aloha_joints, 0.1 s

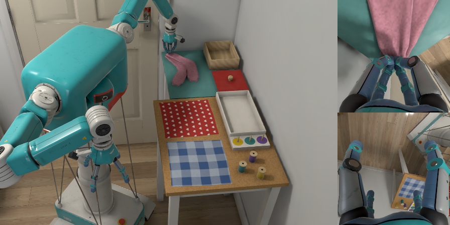R joints 68 89 -38 114 110 -108 -43, 363 -385 331, 0 0 -100, 0 100 0, 126, tips 0 -73 123, 72 0 123, 0 72 123, -72 0 123. L joints 38 117 -111 89 -33 31 -118, 83 734 34, -1 1 -100, 53 -85 -1, 0, tips 0 7 122, 5 0 123, 0 -4 125, -6 0 125. Torso joints 452. Base. Camera 838 -1020 1282, -29 68 -67, 91 41 3
[0.655, 2.047, -1.939, 1.549, -0.569, 0.543, -2.057, 0.00, 0.000, 0.007, 0.122, 0.005, 0.000, 0.123, 0.000, -0.004, 0.125, -0.006, 0.000, 0.125, 1.185, 1.559, -0.655, 1.997, 1.920, -1.891, -0.754, 1.00, 0.000, -0.073, 0.123, 0.072, 0.000, 0.123, 0.000, 0.072, 0.123, -0.072, 0.000, 0.123, 0.452, 0.000, 0.000, 0.000]

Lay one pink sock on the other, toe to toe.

[0.651, 2.024, -1.960, 1.543, -0.539, 0.518, -2.082, 0.00, 0.000, -0.018, 0.103, -0.032, 0.000, 0.088, 0.000, 0.033, 0.087, 0.035, 0.000, 0.087, 1.184, 1.559, -0.655, 1.998, 1.920, -1.891, -0.754, 1.00, 0.000, -0.073, 0.123, 0.072, 0.000, 0.123, 0.000, 0.072, 0.123, -0.072, 0.000, 0.123, 0.452, 0.000, 0.000, 0.001]
